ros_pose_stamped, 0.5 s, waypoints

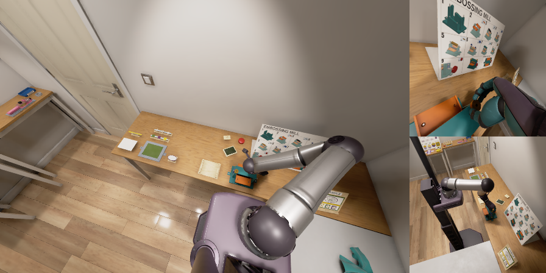R 412 -59 937, 2 1 -100, 54 -84 0, 20, tips 17 29 124, 23 63 124, 6 65 124, -10 43 56, -22 42 51. Base. Camera 11 175 1820, 53 16 -83, 28 -96 0
pose: {position: {x: 0.4117, y: -0.0589, z: 0.9367}, orientation: {x: -0.960, y: -0.279, z: -0.009, w: 0.003}}
gripper: {position: 0.0198}
thumb: {thumb_x: 0.0166, thumb_y: 0.0290, thumb_z: 0.1238}
index: {index_x: 0.0232, index_y: 0.0625, index_z: 0.1243}
middle: {middle_x: 0.0058, middle_y: 0.0650, middle_z: 0.1242}
ring: {ring_x: -0.0105, ring_y: 0.0428, ring_z: 0.0559}
little: {little_x: -0.0219, little_y: 0.0418, little_z: 0.0508}
base: {forward: 0.0000, left: 0.0000, turn_left: 0.000}

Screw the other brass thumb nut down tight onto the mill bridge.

pose: {position: {x: 0.4095, y: -0.0595, z: 0.9370}, orientation: {x: -0.937, y: 0.350, z: -0.002, w: 0.001}}
gripper: {position: 0.0046}
thumb: {thumb_x: 0.0161, thumb_y: 0.0478, thumb_z: 0.1178}
index: {index_x: 0.0224, index_y: 0.0590, index_z: 0.1233}
middle: {middle_x: 0.0060, middle_y: 0.0606, middle_z: 0.1227}
ring: {ring_x: -0.0106, ring_y: 0.0425, ring_z: 0.0560}
little: {little_x: -0.0214, little_y: 0.0415, little_z: 0.0510}
base: {forward: 0.0000, left: -0.0002, turn_left: -0.001}
